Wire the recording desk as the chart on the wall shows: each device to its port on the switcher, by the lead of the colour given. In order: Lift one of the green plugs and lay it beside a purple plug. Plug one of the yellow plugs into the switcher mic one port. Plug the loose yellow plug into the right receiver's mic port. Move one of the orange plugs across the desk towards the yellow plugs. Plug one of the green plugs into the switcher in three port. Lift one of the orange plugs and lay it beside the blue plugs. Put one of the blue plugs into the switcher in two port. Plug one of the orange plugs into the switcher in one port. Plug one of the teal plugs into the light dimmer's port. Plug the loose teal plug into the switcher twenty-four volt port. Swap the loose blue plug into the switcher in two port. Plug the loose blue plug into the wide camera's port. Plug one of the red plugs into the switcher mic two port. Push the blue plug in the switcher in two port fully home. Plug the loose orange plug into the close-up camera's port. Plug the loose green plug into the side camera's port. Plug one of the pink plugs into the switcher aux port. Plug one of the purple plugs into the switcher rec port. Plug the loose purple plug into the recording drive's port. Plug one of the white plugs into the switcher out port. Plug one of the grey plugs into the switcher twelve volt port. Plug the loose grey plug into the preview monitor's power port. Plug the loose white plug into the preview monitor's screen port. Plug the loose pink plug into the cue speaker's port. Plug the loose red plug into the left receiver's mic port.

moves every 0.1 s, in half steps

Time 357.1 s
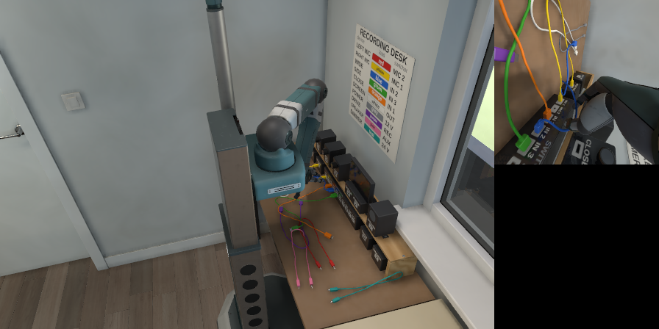C537 R557779582578558524470501595014t515526625i515567626m506544575e548668579

Rt499501500
hold
hold
hold
hold
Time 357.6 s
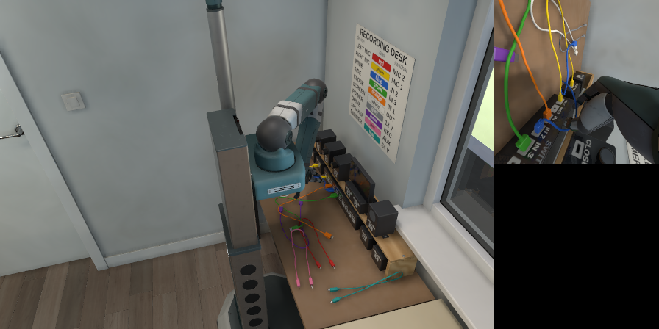C537 R557779582578558524470501595014t515527625i515567626m506544575e548668579

hold
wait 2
Rt499500499
hold
hold
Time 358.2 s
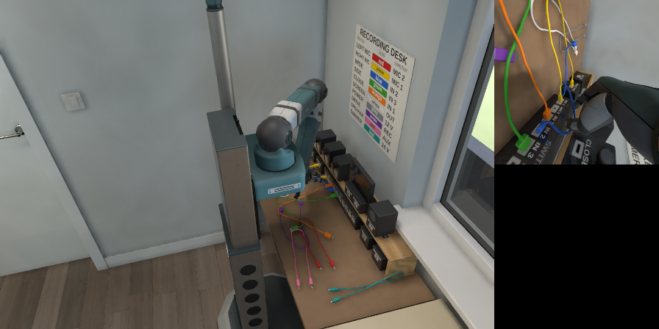C537 R557779582578558524470501595013t515527624i515567626m506544575e548668579

hold
Rt501500501
hold
hold
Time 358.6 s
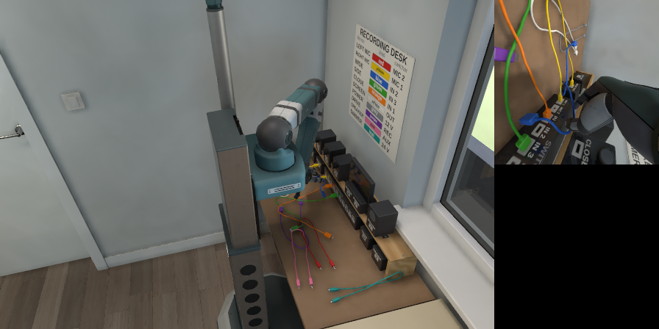C537 R557779582578558524470501595014t515527625i515567626m506544575e548668579

hold
hold
hold
hold
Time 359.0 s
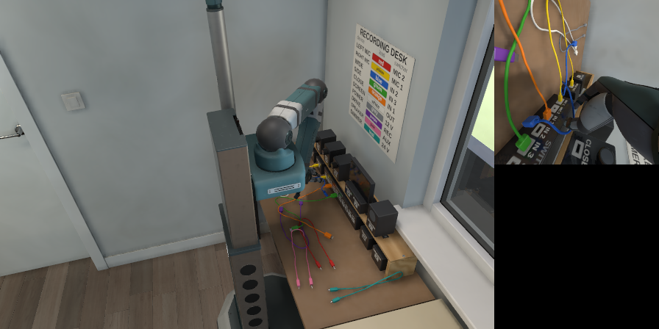C537 R557779582578558524470501595013t515527625i515567626m506544575e548668579

hold
hold
hold
R497502497506506510500t500497500i500503500
